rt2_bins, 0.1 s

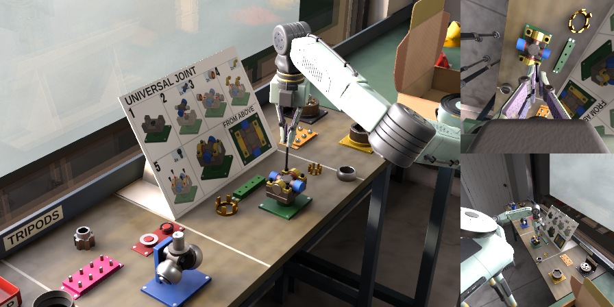R 631 22 170, 0 0 -100, 99 -10 0, 4. Base. Camera 498 1368 876, 17 -86 -49, -98 -20 0

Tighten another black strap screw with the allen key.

0 129 128 128 128 128 128 255 128 128 128
